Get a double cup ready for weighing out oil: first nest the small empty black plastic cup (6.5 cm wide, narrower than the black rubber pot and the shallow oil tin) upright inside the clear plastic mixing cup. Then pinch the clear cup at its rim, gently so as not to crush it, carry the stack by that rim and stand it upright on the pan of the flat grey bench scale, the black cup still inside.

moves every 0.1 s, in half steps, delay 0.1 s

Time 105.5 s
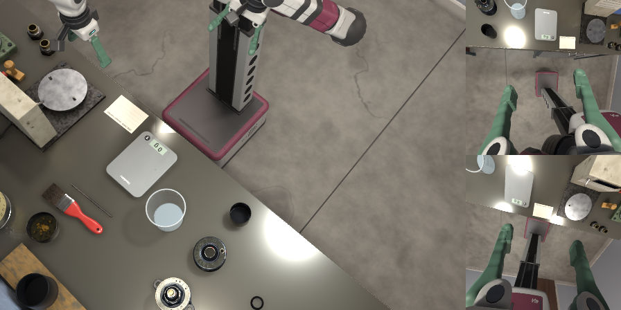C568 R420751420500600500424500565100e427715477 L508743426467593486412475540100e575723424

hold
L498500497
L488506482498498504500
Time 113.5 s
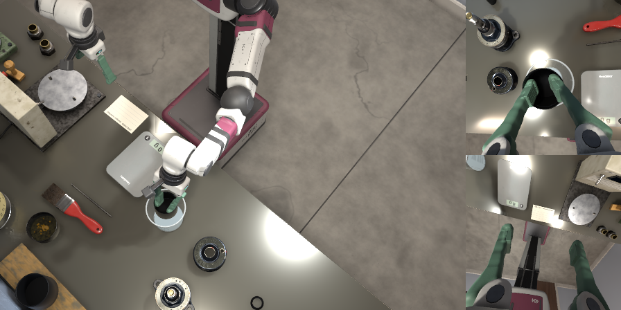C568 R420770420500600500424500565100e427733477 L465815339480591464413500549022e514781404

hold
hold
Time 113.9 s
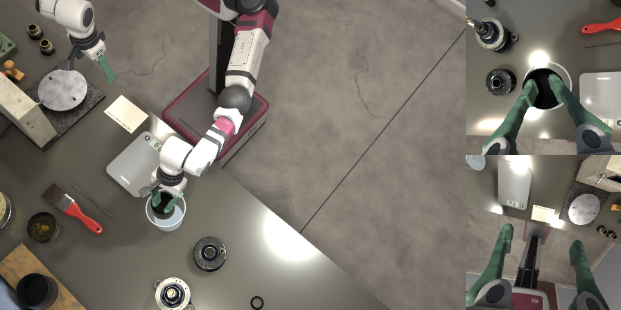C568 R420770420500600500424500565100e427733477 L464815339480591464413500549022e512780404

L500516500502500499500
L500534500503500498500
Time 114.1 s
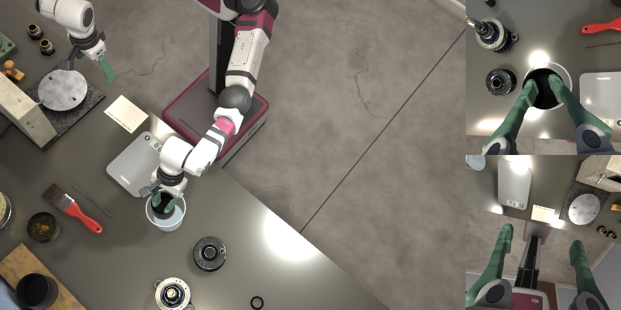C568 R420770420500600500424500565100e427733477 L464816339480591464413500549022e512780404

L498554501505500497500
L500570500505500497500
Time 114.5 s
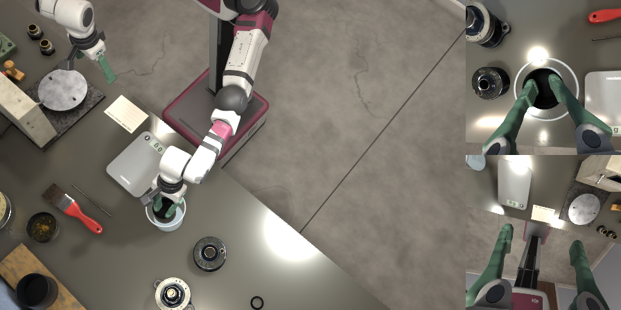C568 R420770420500600500424500565100e427733477 L464831339482593467413500549022e509783405

L501560502
L500544500
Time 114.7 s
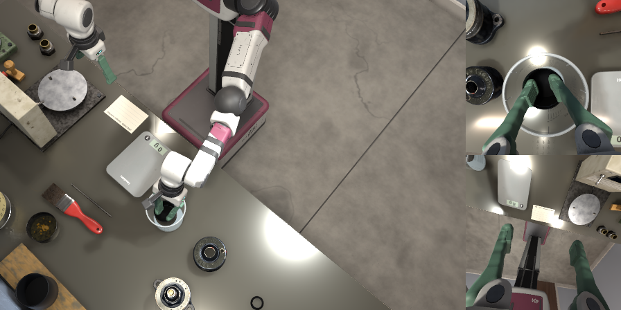C568 R420770420500600500424500565100e427733477 L464838339482593467413500549022e509785406

L500534500
L498526501500500500490
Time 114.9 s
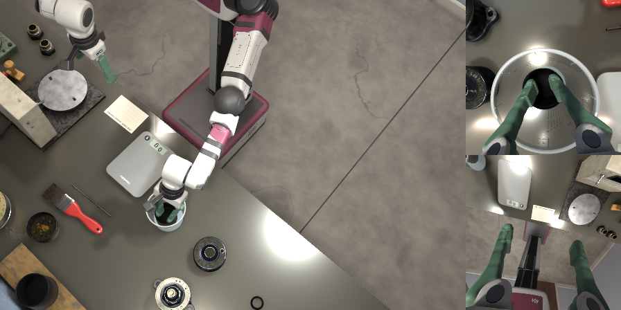C568 R420770420500600500424500565100e427733477 L464842339482593467413500549022e508785406

L498514501500500500490
L500504500500500500490
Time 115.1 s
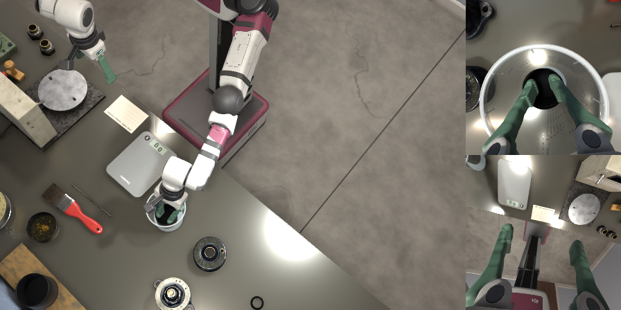C568 R420770420500600500424500565100e427733477 L464844339482593468413500549022e507785406

hold
L500498500500500500492
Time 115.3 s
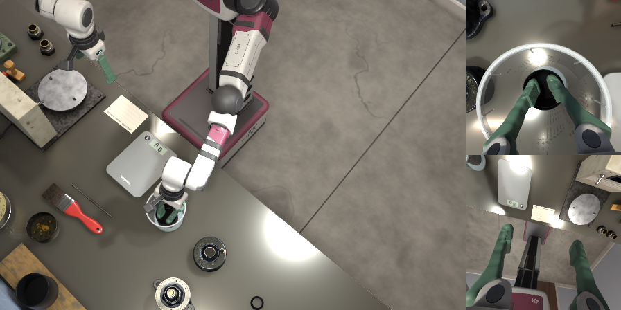C568 R420770420500600500424500565100e427733477 L464845339482593467413500549012e507784406

Re496506498 L500498500500500500489
hold
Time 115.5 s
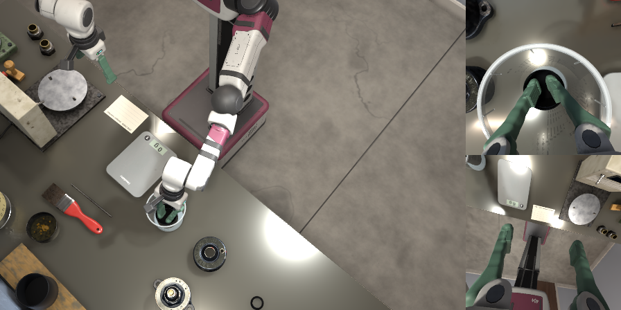C568 R420770420500600500424500565100e427734477 L464844339482593467413500549012e507784406

hold
hold
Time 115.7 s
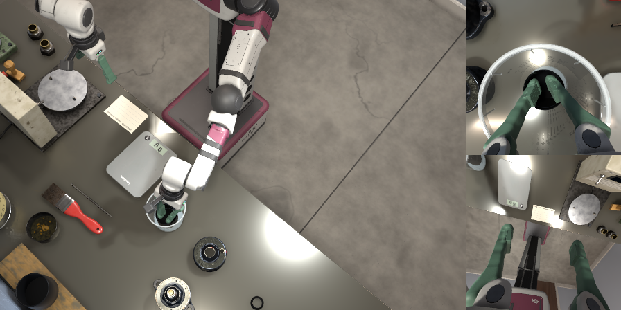C568 R420770420500600500424500565100e427734477 L464844339482593467413500549011e507783406

hold
hold
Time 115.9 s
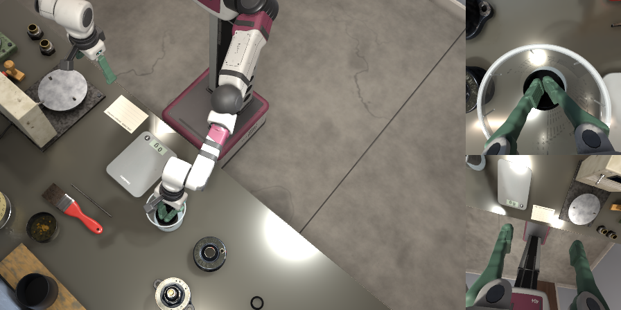C568 R420770420500600500424500565100e427734477 L463844339482593468413500549000e507784406

hold
L501486502
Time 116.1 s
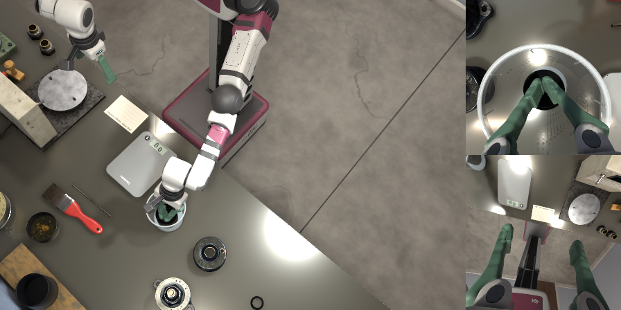C568 R420770420500600500424500565100e427734477 L464844339482593468413500549000e507784406

L500470500
L500454500497500502500
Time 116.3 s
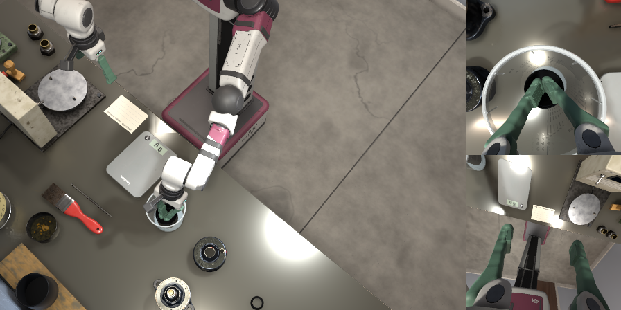C568 R420770420500600500424500565100e427734477 L464841339482593467413500549000e508784406

L501436502495500503500
L508424502490502507500
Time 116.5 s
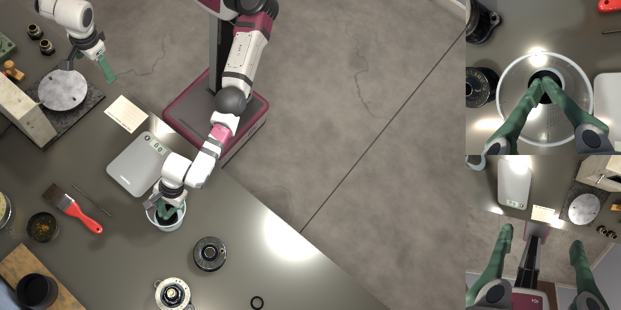C568 R420770420500600500424500565100e427734477 L463837339481592466413500549000e509785406

L514422500486502511528
L530446495484502515500
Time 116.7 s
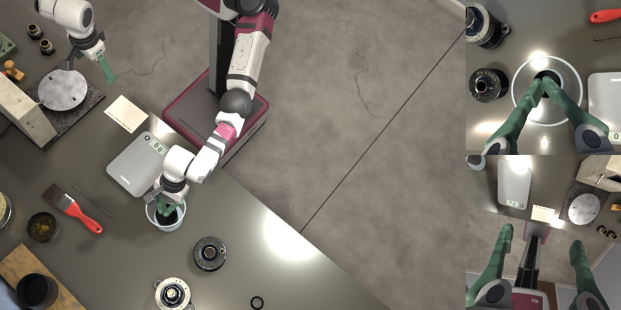C568 R420770420500600500424500565100e427734477 L465825339476589460413499550000e516789405

L545476488481504519500
L546494487481504519500
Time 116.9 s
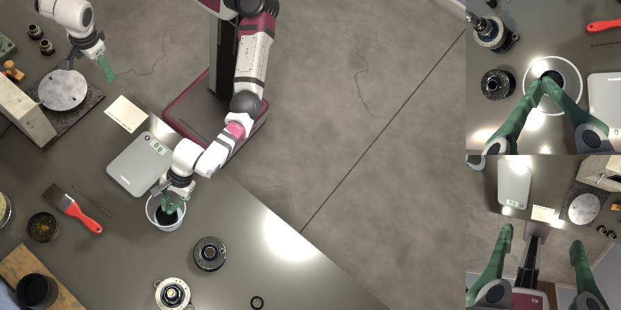C568 R420770421500600500424500565100e427734477 L470822338470584454414497551000e525792406

L540500488485504517500
L528502492489504512500
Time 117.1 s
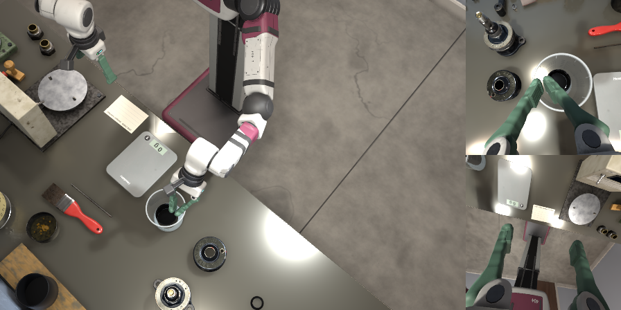C568 R420770420500600500424500565100e427734477 L473822337465580451415495552006e529794407

L518502495494502509500
hold
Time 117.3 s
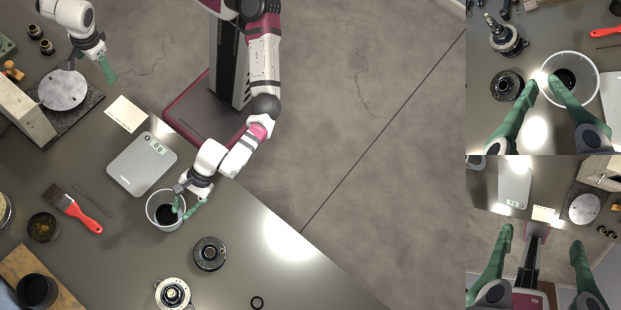C568 R420770420500600500424500565100e427734477 L477823336461576448416493554027e536796408

hold
L500500500
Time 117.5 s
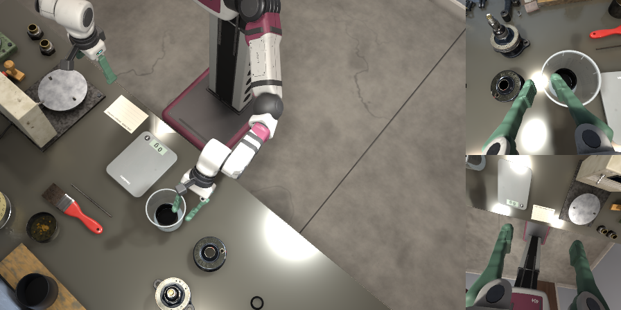C568 R420770420500600500424500565100e427734477 L477822336460576448416493554028e537796408

hold
L500500500
L499508498
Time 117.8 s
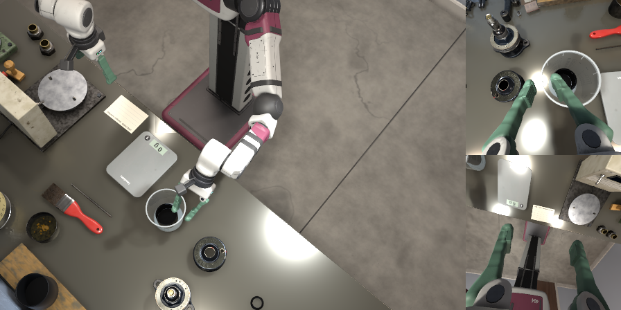C568 R420770420500600500424500565100e427734477 L477822336460576448416493554028e536796408

L497520495
L493528493
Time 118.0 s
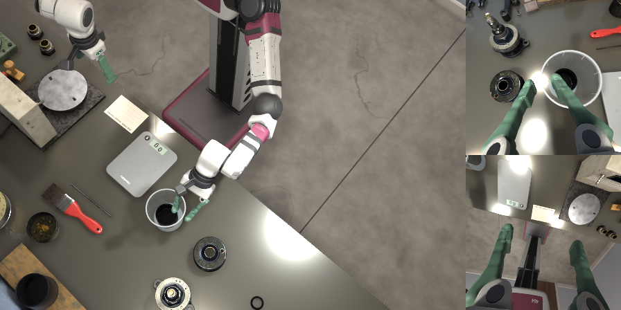C568 R420770420500600500424500565100e427734477 L477824335460576448416493554028e536796408

L492530491
L495526492
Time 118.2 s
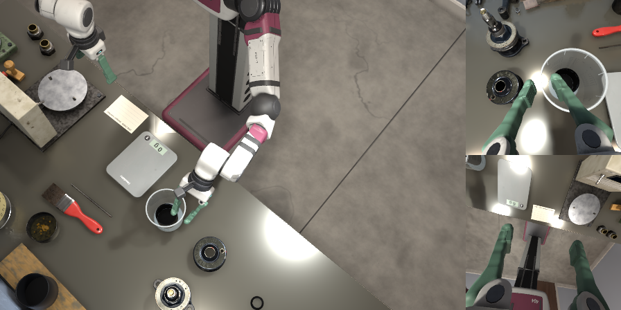C568 R420770420500600500424500565100e427734477 L475828334460576448416493554028e534798409

L497518495
L499508498
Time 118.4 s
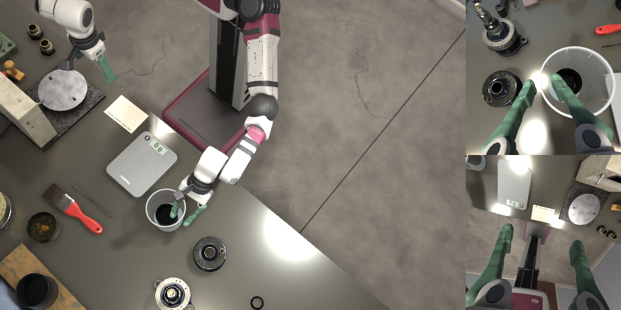C568 R420770420500600500424500565100e427734477 L475830333460576448416493554028e533798409

hold
hold
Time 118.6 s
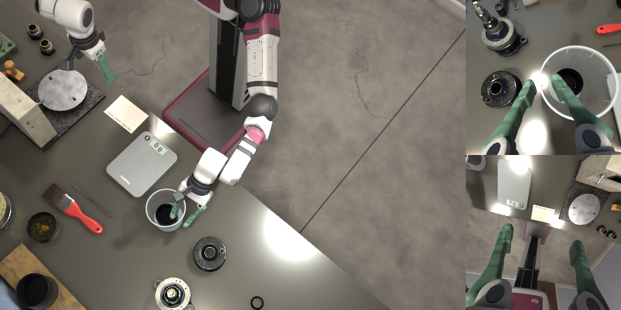C568 R420770420500600500424500565100e427734477 L475831333460576448416493554028e533798409

L498500501500500500478
hold
L500500500
hold
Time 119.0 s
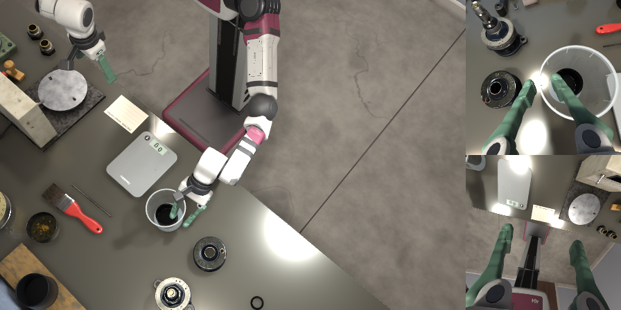C568 R420770420500600500424500565100e427734477 L475831333460576448416493554028e533799409

hold
hold
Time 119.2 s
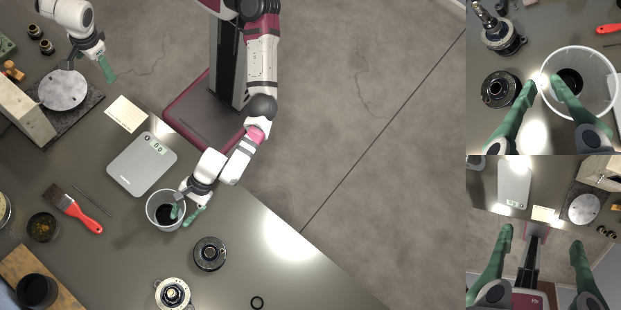C568 R420770420500600500424500565100e427734477 L475831333460576448416493554022e533799409

hold
hold
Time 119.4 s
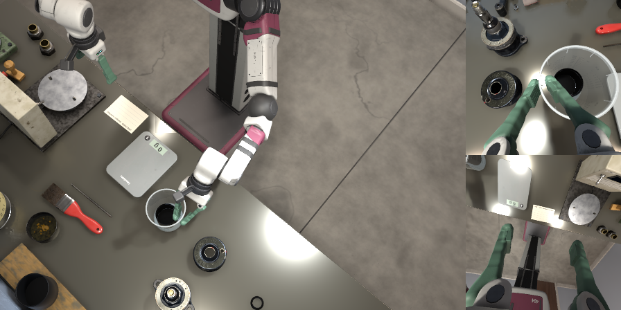C568 R420770420500600500424500565100e427734477 L475831333460576448416493554003e533799409

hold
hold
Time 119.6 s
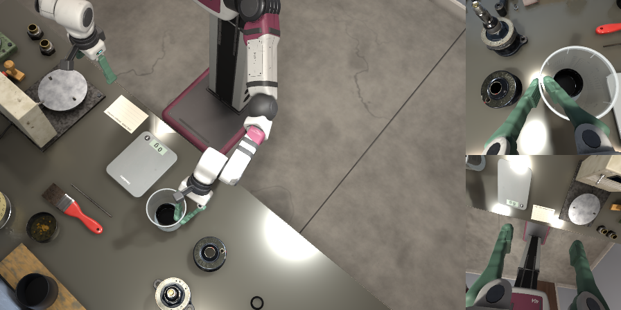C568 R420770420500600500424500565100e427734477 L475831333460576448416493554003e533799409

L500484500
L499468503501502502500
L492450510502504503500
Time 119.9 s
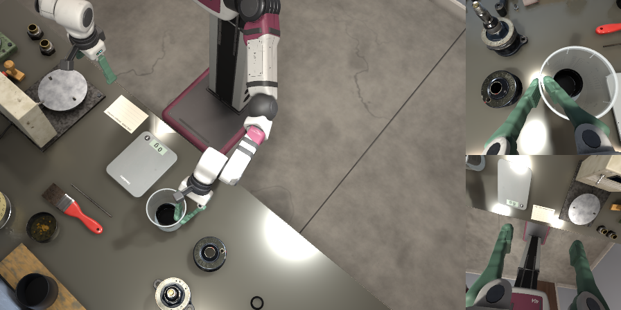C568 R420770420500600500424500565100e427734477 L475829333460576448416492554003e533797408

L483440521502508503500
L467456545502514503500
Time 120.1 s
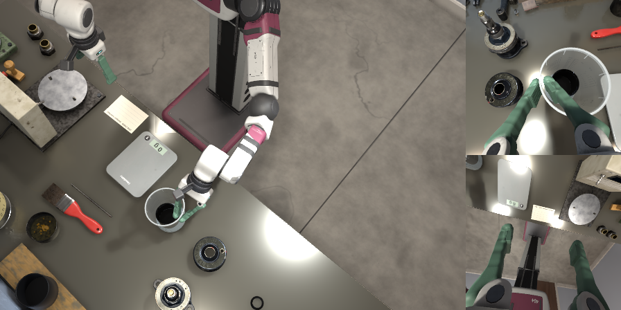C568 R420770420500600500424500565100e427734477 L474823335458576450417491555005e534795407

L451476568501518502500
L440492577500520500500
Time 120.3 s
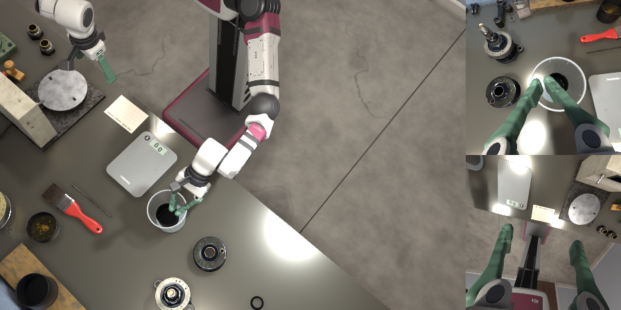C568 R420770420500600500424500565100e427734477 L471819339455575452420490559002e534795407

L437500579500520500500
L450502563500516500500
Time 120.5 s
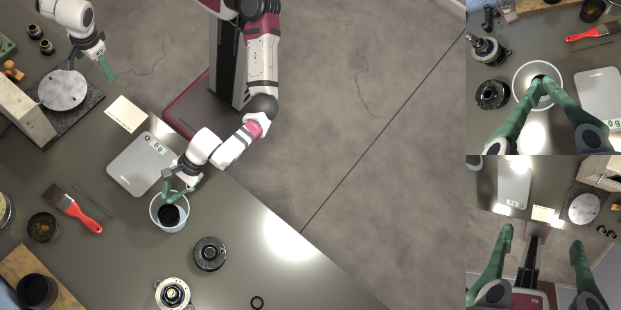C568 R420770420500600500424500565100e427734477 L464818347452575455424490565002e533798409

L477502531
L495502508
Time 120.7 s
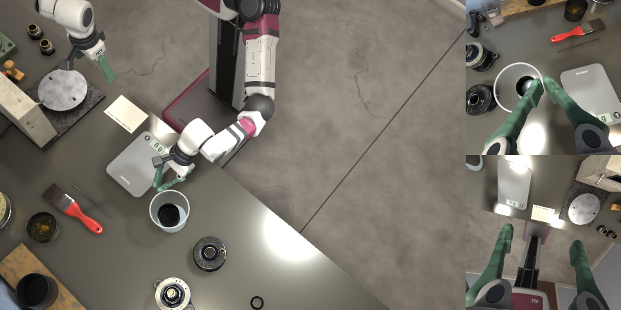C568 R420770420500600500424500565100e427734477 L458818355449575458429490570002e530801410

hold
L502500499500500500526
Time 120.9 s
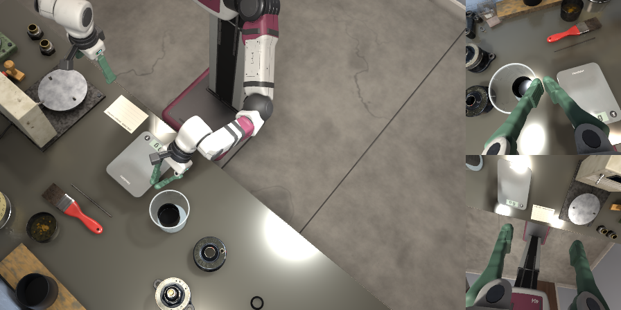C568 R420770420500600500424500565100e427734477 L458818356449575458429490570002e530801410

L509502492500498500500
L520504483499494498500
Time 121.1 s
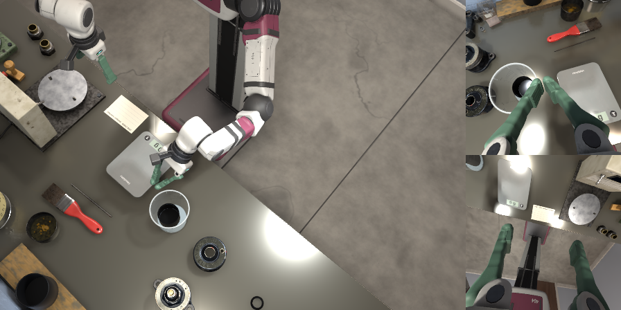C568 R420770420500600500424500565100e427734477 L458818355449575458429490570002e531801410

L538508466499488498500
L556510450499484498500
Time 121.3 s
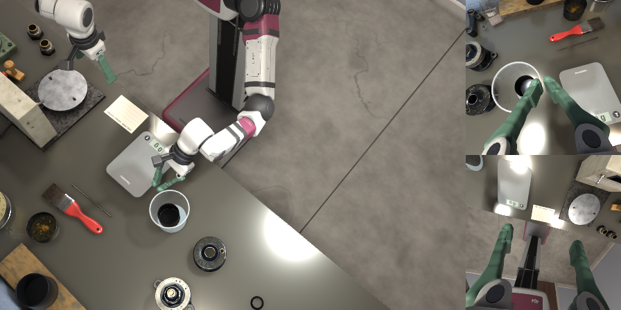C568 R420770420500600500424500565100e427734477 L460818353450575457427491568008e531801410

L561512444498482497500
L560512445498482497500
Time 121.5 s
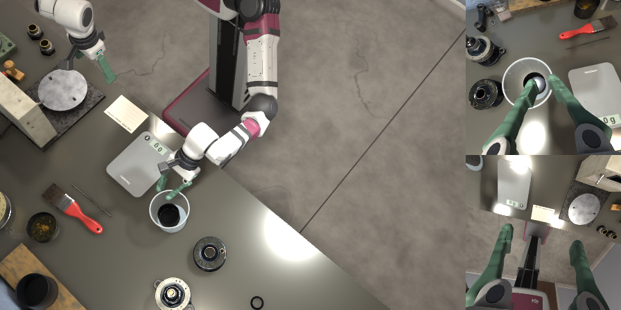C568 R420770420500600500424500565100e427734477 L466820348453576454423491564025e534799409

L547508455499484498500
L531506470499490498500
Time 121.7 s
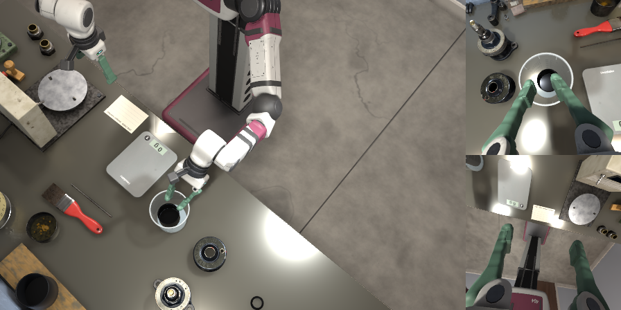C568 R420770420500600500424500565100e427734477 L473821342458576451419493558028e537798409

L515502486499494498500
hold
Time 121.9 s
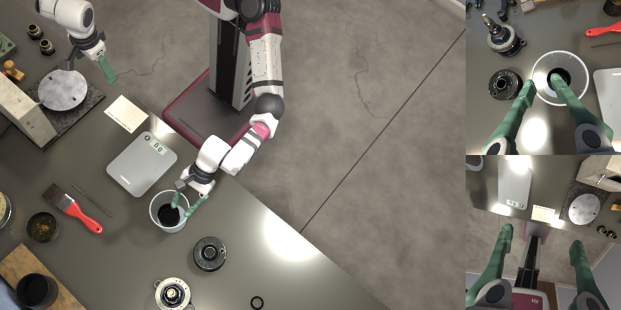C568 R420770420500600500424500565100e427734477 L477822338460576449417493555028e538797408

hold
hold
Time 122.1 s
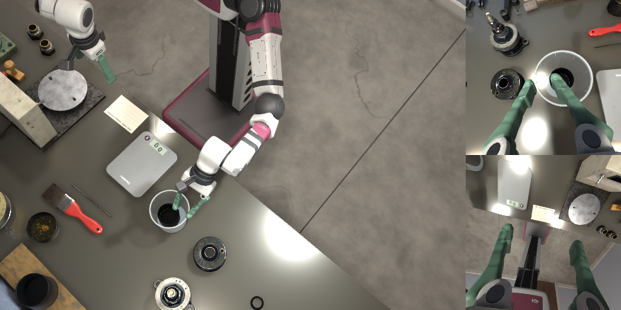C568 R420770420500600500424500565100e427734477 L477822337461576448416493554028e538797408

L506500494500498500500
L511498488502498499500
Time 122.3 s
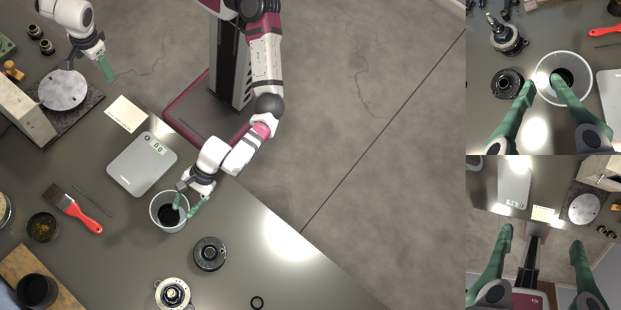C568 R420770420500600500424500565100e427734477 L477822337461576448416493554028e538796408

L513498487503498501500
L511500491503496501500
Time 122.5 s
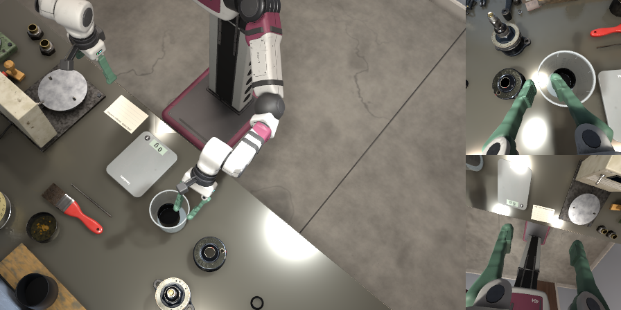C568 R420770420500600500424500565100e427734477 L478822336462576448416493553028e538796408

L506500494
hold
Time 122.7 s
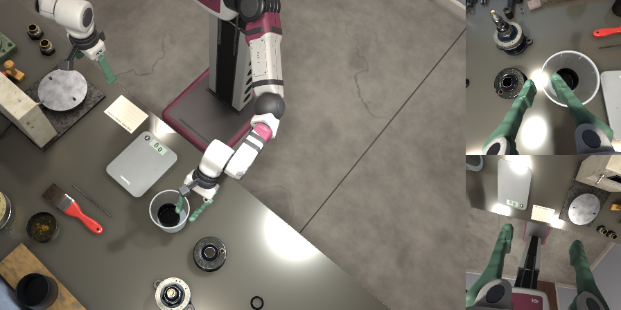C568 R420770420500600500424500565100e427734477 L480822335462577449415492552028e538795408

hold
hold
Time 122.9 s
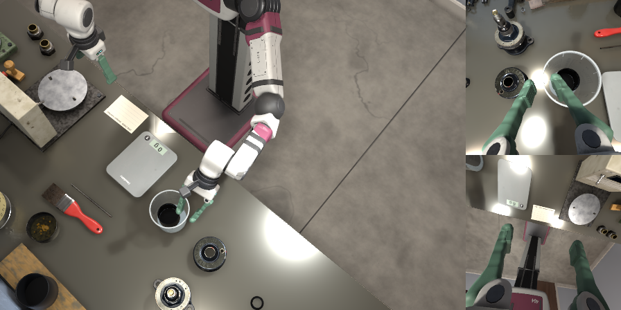C568 R420770420500600500424500565100e427734477 L480822335462577449415492551028e537795407

L499510498
L497522495
L495532492
